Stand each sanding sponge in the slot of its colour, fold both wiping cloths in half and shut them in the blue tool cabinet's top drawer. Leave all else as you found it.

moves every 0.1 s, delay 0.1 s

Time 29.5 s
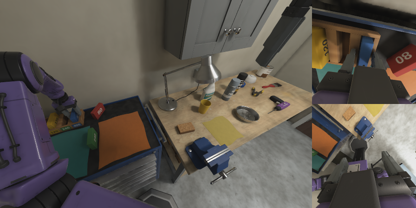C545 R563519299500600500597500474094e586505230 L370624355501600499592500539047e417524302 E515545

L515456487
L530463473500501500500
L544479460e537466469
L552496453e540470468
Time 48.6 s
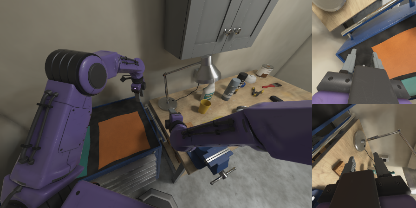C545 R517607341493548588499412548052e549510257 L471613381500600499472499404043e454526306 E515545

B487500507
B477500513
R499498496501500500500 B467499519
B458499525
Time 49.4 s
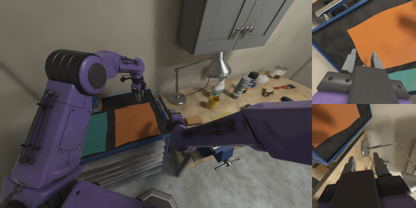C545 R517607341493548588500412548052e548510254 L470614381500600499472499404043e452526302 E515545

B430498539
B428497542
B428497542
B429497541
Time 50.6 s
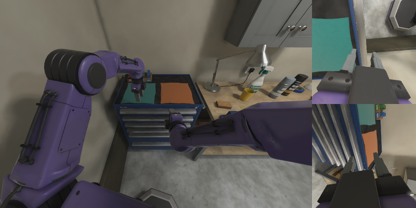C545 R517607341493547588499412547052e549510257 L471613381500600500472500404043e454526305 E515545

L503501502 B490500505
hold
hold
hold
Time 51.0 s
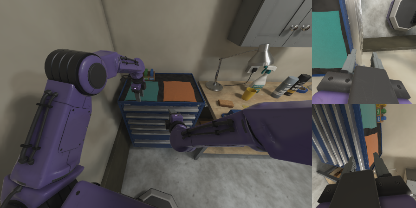C545 R517607341493547588500412547052e549510258 L471613381500600500472500404043e454526307 E515545

hold
hold
hold
hold
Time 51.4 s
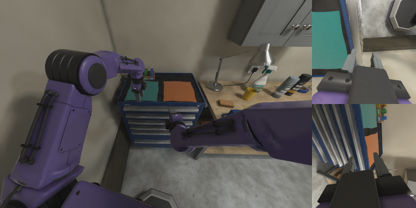C545 R517607341493547588500412547052e549510258 L471613381500600499472499404043e454526306 E515545

hold
R505514512503500500500e509514522
R510528523506500500500e511528540
R516542533508500500500e515544554
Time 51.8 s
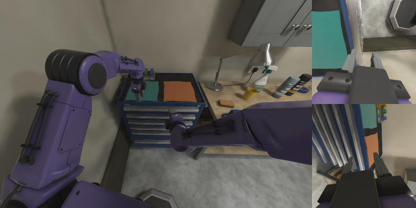C545 R518609343493546589499411546052e552515264 L471613381500600499472499404043e454526306 E515545

R518547538510499500500e517553554
R519550539510499500500e519560551
R519550539511499500500e521566545
R520550538511500499500e515566536
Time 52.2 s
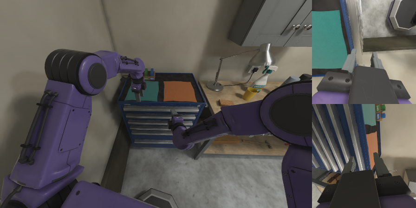C545 R524626357493535593499406535052e558535282 L471613381500600499472499404043e454526306 E515545

R520549538511500499500e507565528
R517543537509500500500e501559520
R514535537508500500500e499552514
R509523536e501539508
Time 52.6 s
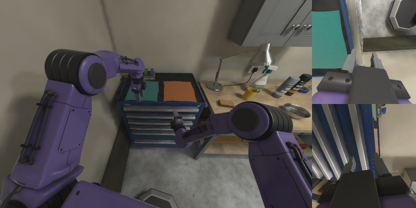C545 R531644372493522597499403522052e559557290 L471613381500600499472499404043e454526306 E515545

R505512535e502529505
R503504533501500500500
R502500530
R501500520
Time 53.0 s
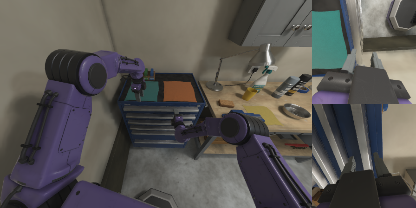C545 R532648383493520598499402520052e560566292 L471614381500600499472499404043e454526306 E515545

hold
hold
hold
R501499500500500500460
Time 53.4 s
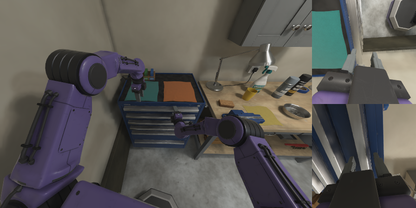C545 R533648387493520598499402520052e560567292 L471614381500600499472499404043e454526306 E515545

R501499500500500500460
R500500500500500500460
R500498501500500500474
hold
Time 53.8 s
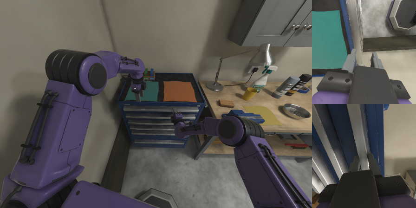C545 R533648387493520598499402520026e560567292 L471614381500600499472499404043e454526306 E515545

hold
hold
hold
hold
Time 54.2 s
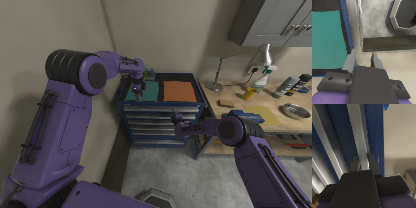C545 R533648387493520598499402520026e560568292 L471614381500600499472499404043e454526306 E515545

R500498494
R500498487
R499498474
R499498462e502483498
R498498448e509485498
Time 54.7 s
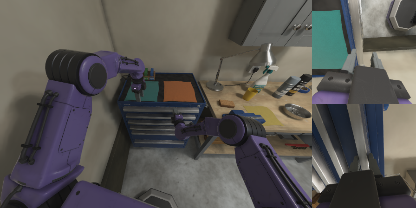C545 R533648381493520598499402520026e560564290 L471614381500600499472499404043e454526305 E515545

R499498440e511484497 L501497496
R499498437e504483497
R498498437e495483497 L500499498
R498498438e498489498
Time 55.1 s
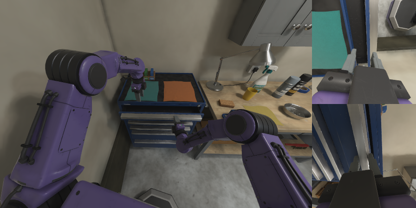C545 R532648357492519598499402519026e561558290 L471614381500600499472499404043e454526305 E515545

R498498437e501494499
R498498437e497497500
R499498440e495500500
R499498452e499504500
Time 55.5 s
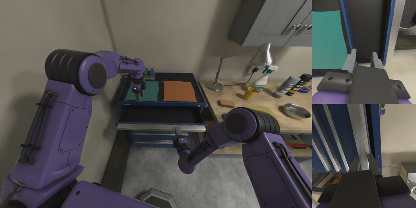C545 R531648338492519598499402519026e558557290 L471614381500600499472499404043e454526305 E515545

R499497464e501503500
R499497476e499501500
R500497483e497499500
R500497489
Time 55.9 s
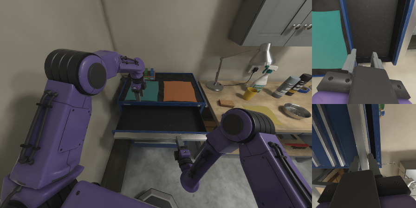C545 R531648326492520598499402520026e557558290 L471613381500600499472499404043e454526305 E515545

R500497493500500499526
R500497495
R500499496
hold
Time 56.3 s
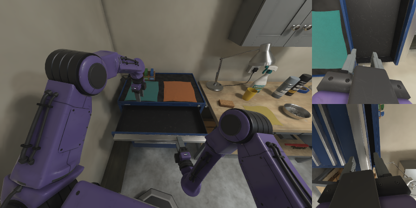C545 R531647324492520598498402520052e557558291 L471613381500600499472499404043e454526307 E515545

hold
hold
hold
hold
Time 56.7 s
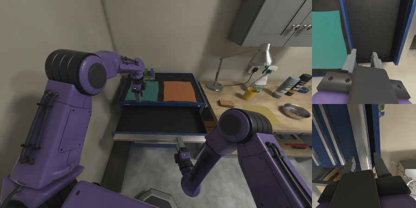C545 R531647324492520598498402520052e557558291 L471614381500600499472499404043e454526306 E515545

hold
R500496489499500500500 L502511504
R499488480498500501497 L503522508
R497471484496499501500e513469492 L504528509
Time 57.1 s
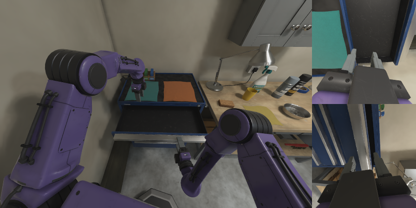C545 R531647322492521598498402521052e556556291 L471615382500600499472499404043e454528308 E515545

R492457499494497502492e537453485 L504523508
R477460523493491507500e553458481 L503514504
R460474540492483512500e551475483
R449485550490477516500e546491486
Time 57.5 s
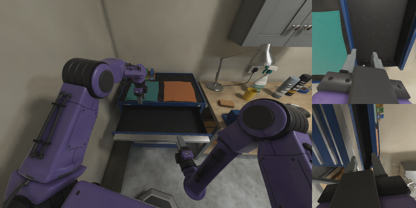C545 R526634323485528595501404528041e571543285 L473623384500600499472499404043e455533311 E515545

R446488549487475516500e541497488
R451487540482475515500
R458487530478476513500
R470487518474478510500
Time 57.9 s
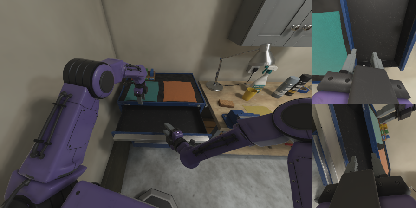C545 R505629341449539577509413549041e583542281 L472623384500600499472499404043e456532310 E515545

R479489509471481506500
R490490500469484502500 L500500500
R498492494468487498500
R509495489468491493500
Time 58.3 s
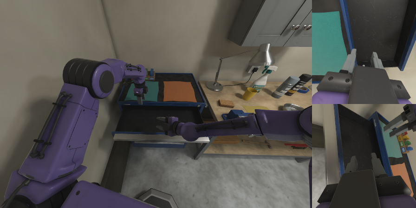C545 R500626343435556551501433575041e589542277 L472623384500600499472499404043e455533311 E515545

R519498486468495489500
R530501485470501483500
R538504488473505479500
R546507495479510475500
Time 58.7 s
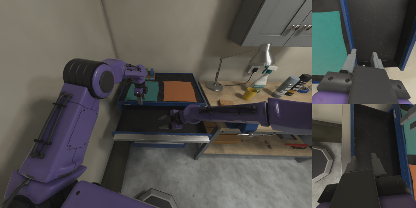C545 R507625338443579522491467594041e582531275 L472623384500600499472499404043e455533311 E515545

R548506507484515475500
R537501531487519480500
R521496553488521486500
R507493567489520492500
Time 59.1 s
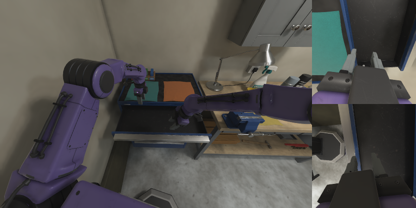C545 R522627343470594512503488599041e568528277 L472623385500600500472499404043e455533311 E515545

R499492568490519495500
R497493557493516497500
R497494542495512498500
R498496523498507499500
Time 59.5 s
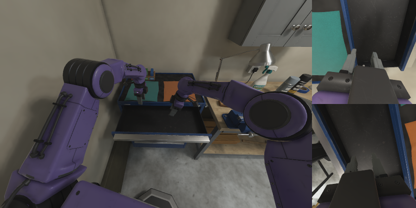C545 R522624365477597506524500597041e557544286 L472623384500600499472499404043e456532310 E515545

hold
hold
hold
hold
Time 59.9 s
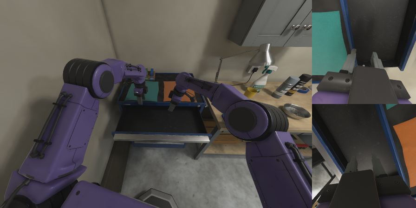C545 R522623369478597506528501596041e555547288 L472623384500600499472499404043e455533311 E515545

B503500501
B511500506
B523500512
R501502503 B535501519
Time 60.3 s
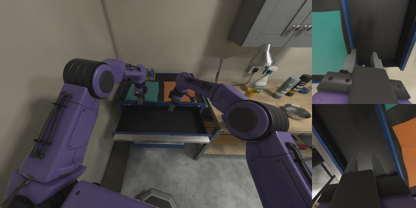C545 R522623370478597506528500596041e555547291 L472623385500600500472500404043e455533314 E515545

B546501525
R500503504 L499503504 B554501529
B560502531
R499500500 B563502534
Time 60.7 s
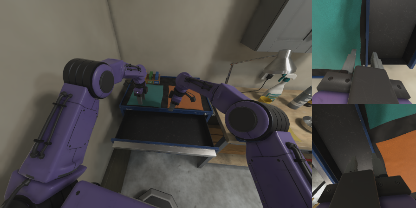C545 R522623369478597506529501596041e555547292 L472623384500600499472499404043e455532313 E515545

B564502533
B561502531
B555502530
B548501525
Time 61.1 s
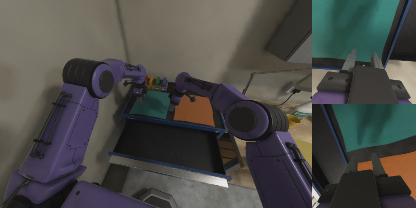C545 R522624369478597506528501596041e555547287 L472623384500600499472499404043e455532310 E515545

B538501519
B527500514
R501498497 L501498497 B514500508
hold
